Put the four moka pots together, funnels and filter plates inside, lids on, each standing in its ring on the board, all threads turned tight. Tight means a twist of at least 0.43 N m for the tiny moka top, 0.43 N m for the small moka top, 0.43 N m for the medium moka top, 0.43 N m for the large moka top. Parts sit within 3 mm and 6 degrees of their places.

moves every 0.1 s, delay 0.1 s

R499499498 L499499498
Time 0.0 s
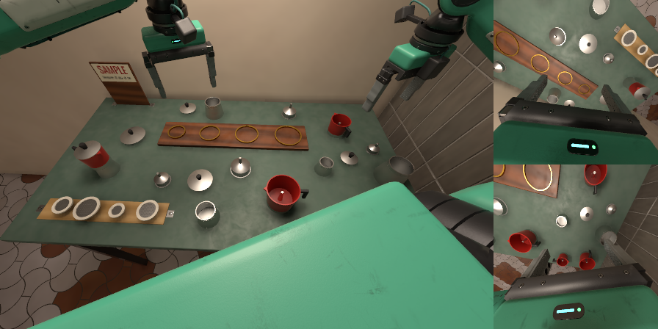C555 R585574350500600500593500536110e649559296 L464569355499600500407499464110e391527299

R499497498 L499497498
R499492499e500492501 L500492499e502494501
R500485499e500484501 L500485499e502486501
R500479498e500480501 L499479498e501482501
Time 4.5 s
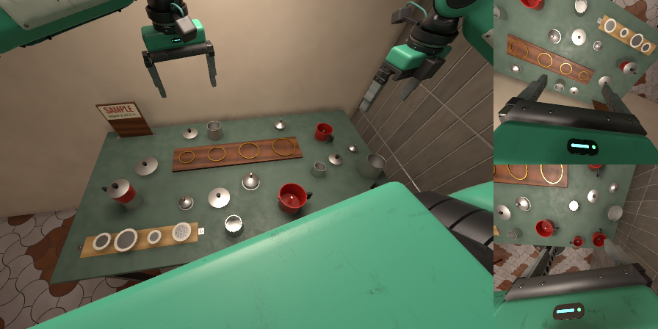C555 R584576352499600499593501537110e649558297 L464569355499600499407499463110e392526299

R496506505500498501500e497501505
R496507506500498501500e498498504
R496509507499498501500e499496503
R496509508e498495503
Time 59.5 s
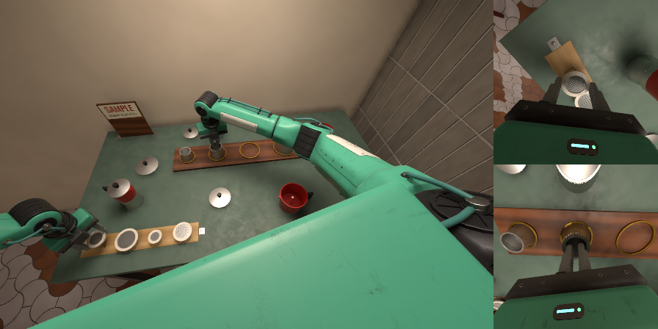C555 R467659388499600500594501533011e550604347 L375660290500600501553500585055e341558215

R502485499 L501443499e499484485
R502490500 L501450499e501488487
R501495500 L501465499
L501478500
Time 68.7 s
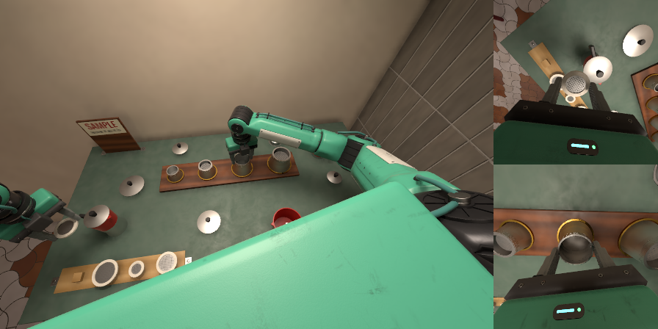C555 R496662369500600500594500533067e583611338 L374634290500600500553500585055e340553207

R501504499
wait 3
R501499500
hold
hold
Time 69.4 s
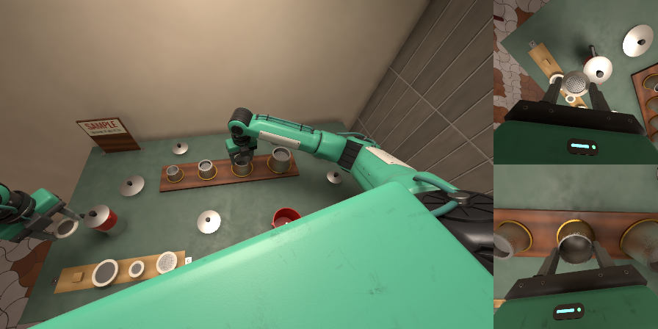C555 R496662369500600500594500533067e583612338 L374634290500600500553500585055e341553208

hold
R501499499500500500513 L508499504
L516499511
L527500520
L537501528
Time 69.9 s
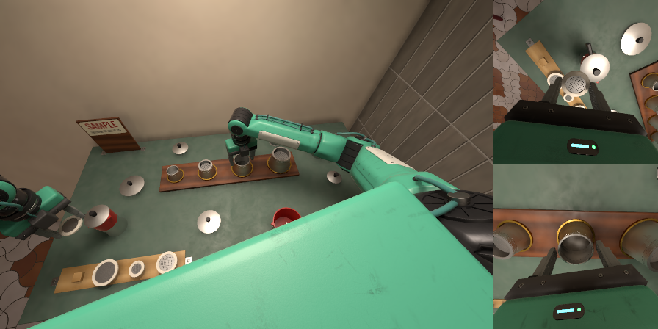C555 R496662369500600500594500533080e583612338 L379634294500600500553500585055e340552216

L544502534e505498560
L548504537e510498566
R502497499 L549506537e516501568
R502494499 L550508537e519504564
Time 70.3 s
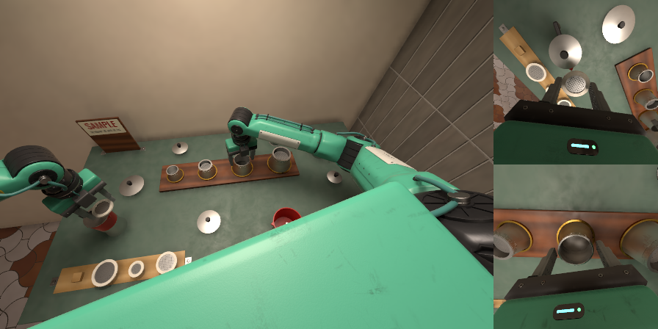C555 R496662369500600500594500533080e583611338 L398636309499600500553501585055e344552244

R502488500 L550510536e524507562
R503481502 L549511537e528509558
R509479509 L548511537e532510556
R518482517e503496503 L548511537e535512552
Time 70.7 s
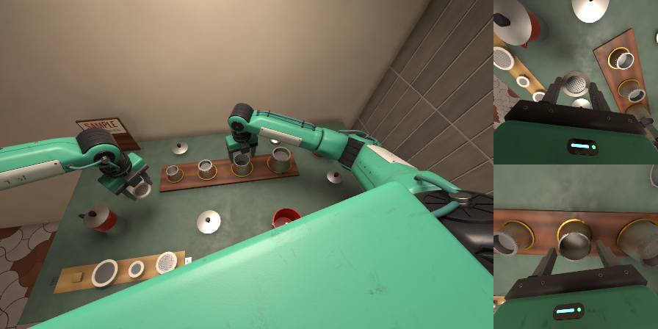C555 R497656370500600500594500533080e584609340 L419641326499600500553501585055e357555270

R528485528e515485503 L548511537500500499500e538514548
R535489536500500500460e520478504 L548511536e541514545
R540495542500500500460 L548512536e542514540
R541500544500500500460 L546512535e545514537
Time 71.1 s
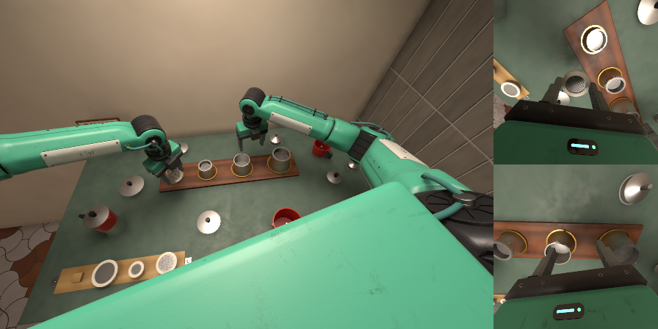C555 R510651384500600500594500533067e592602340 L440646343500600499553501585055e375561290

R541505544500500500474 L541510532
R539511542 L536508528
R535515537 L526506520
R530515532 L516504513
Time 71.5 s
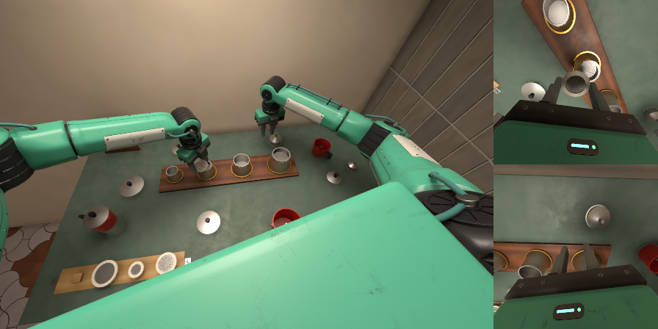C555 R528655403500600499594501533030e595599340 L458651357500600499553501585055e391566301

R521513523 L506501506
R512510514 L500500501
R505505506 L499499499
hold
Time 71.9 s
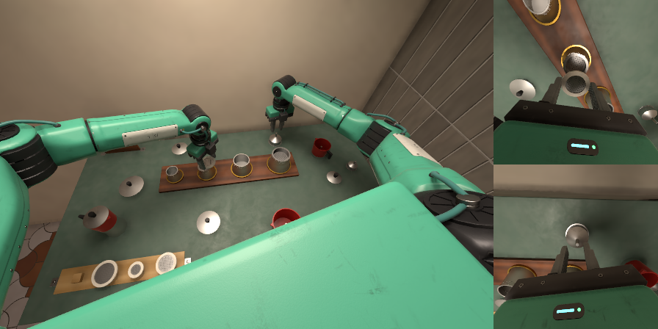C555 R536661413500600499594500533030e595599340 L461652360500600500553500585055e394567302

hold
hold
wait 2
L498499498
R497499498 L497499498
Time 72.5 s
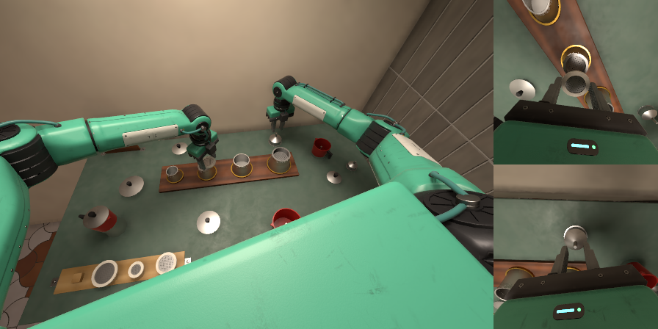C555 R537661413500600500594500533030e595599340 L461652360500600500553500585055e394567303

hold
L499499498
R500498499
hold
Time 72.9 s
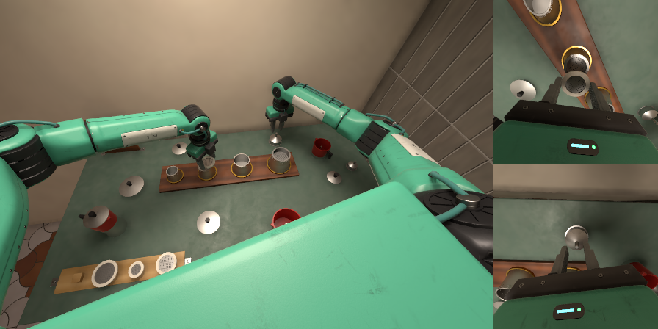C555 R536661413500600500594500533030e594599341 L461652359500600500553500585055e393567302

hold
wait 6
R501503497 L496503500
R502507496 L492508502
R501511496 L489512504
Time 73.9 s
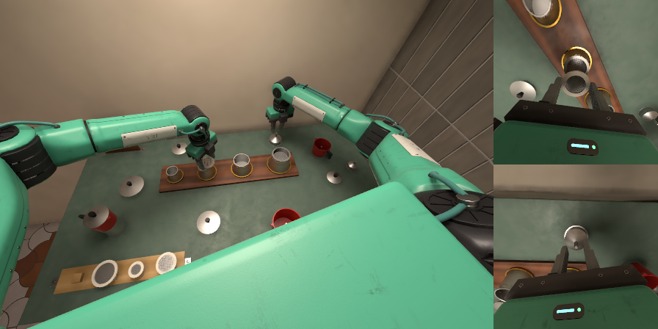C555 R536663412500600500594500533030e595600340 L459654360500600500553500585055e393568302

R501513497 L489514505
R500512497 L492513503
R500507498 L496510501
R500503499 L498507499
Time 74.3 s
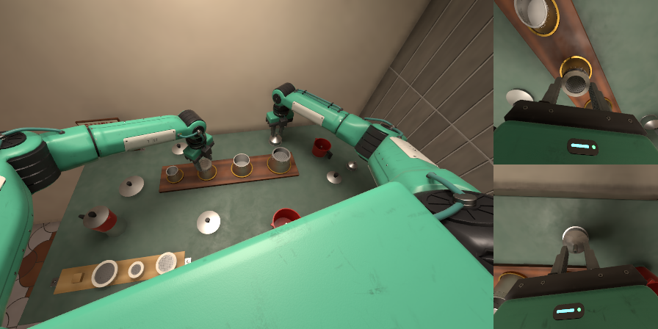C555 R537668412500600500594500533030e594602339 L456660362500600500553500585055e393572301

L499504499
R499498498
L500502499
hold
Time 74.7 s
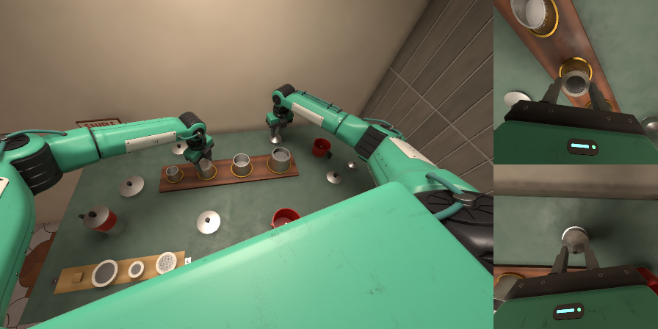C555 R537668412500600500594500533030e594602340 L456661362500600500553500585055e393572302

hold
hold
hold
R500499500
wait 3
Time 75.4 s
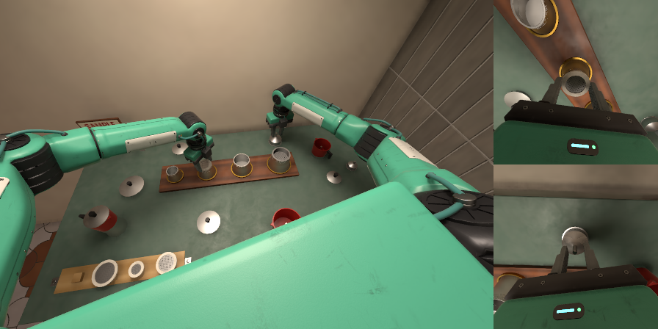C555 R537668412500600500594500533030e594602340 L456661362500600500553500585055e393572302

L499502499
hold
L500502500
hold
L501502498
hold
L500502497
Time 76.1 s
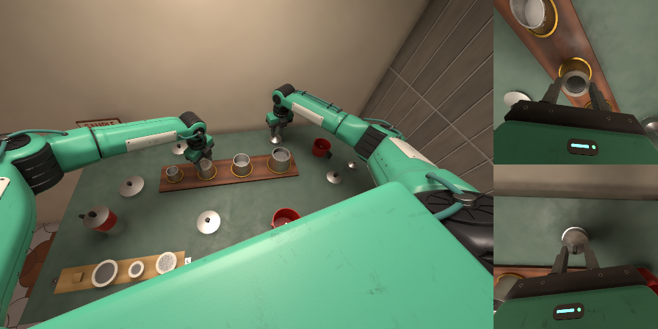C555 R537668412500600500594500533030e594602340 L456661363500600500553500585055e393572302

L500502496
L499502496
L498502497
L498502498
L498502499
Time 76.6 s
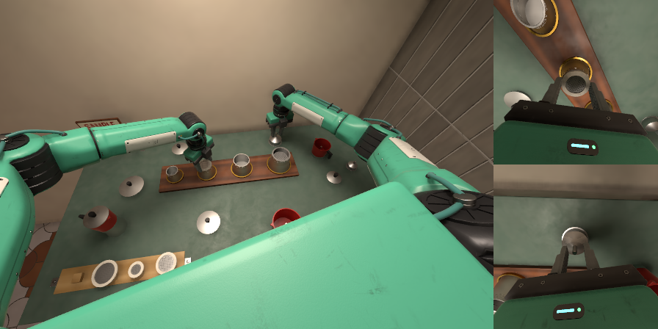C555 R537668412500600500594500533030e594602339 L456661362500600500553500585055e393572302

hold
L499502499
hold
hold
L499499499
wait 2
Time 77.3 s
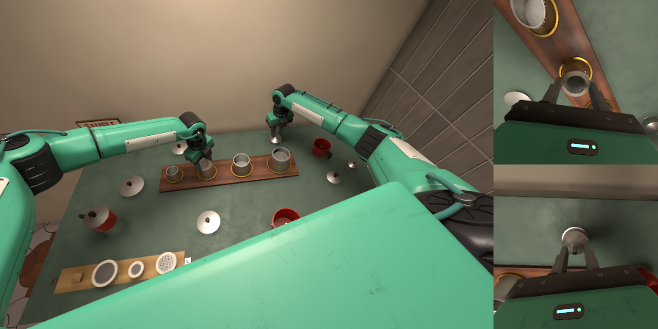C555 R537668412500600500594500533030e594602339 L456661362500600500553500585055e393572301

hold
R500498498500500500470 L500499498500500500514
hold
R499499499
hold
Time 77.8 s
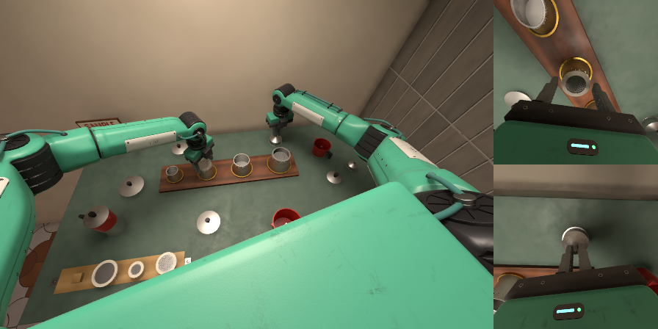C555 R537668412500600500594500533008e594602339 L456661362500600500553500585069e393572302

hold
R500496498 L499498499
R500491498 L499497499
R500482499 L499491499
